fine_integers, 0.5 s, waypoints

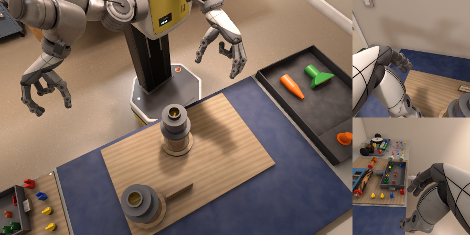R 322 -604 1115, 43 -25 -87, -51 -86 0, 58, tips 13 14 134, 25 88 136, 7 87 136, -11 43 71. L 534 -189 1123, 17 -48 -86, -94 -34 1, 96, tips 10 5 133, 26 -107 135, 7 -107 135, -11 -44 71. Camera 787 -549 1626, -36 29 -88, 67 74 -3
32191,-60361,111497,28079,-7727,7542,5778,1254,1367,13390,2548,8783,13555,728,8749,13555,-1067,4337,7120,53364,-18869,112331,22668,-15865,6120,9566,954,517,13310,2570,-10652,13502,671,-10687,13503,-1079,-4357,7091

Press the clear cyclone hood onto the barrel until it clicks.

32189,-60333,111537,28071,-7728,7539,5857,1298,1343,13393,2545,8796,13556,726,8761,13559,-1067,4329,7097,53814,-8512,111721,24358,-13993,6479,9545,985,509,13316,2578,-10735,13495,674,-10667,13503,-1079,-4357,7101
